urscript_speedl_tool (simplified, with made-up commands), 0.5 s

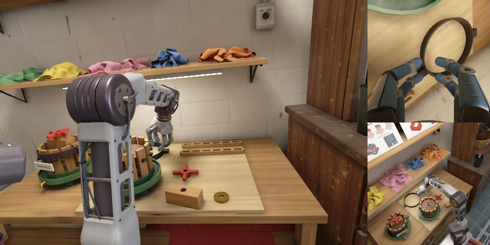R -152 375 887, -28 89 34, -75 -43 50, 24, tips 19 -20 146, 18 20 146, -18 20 146, -18 -20 147. Base. Camera 458, -3 31 95, 99 11 0

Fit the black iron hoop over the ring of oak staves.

speedl(in_tool([0.014, -0.012, 0.071, 0.36, 0.15, 0.07]), a=5)
rq_move(207)
set_thumb([0.000, 0.000, 0.000])
set_index([0.000, 0.000, 0.000])
set_middle([0.000, 0.000, 0.000])
set_ring([0.000, 0.000, 0.000])
set_base([0.000, 0.000, 0.000])
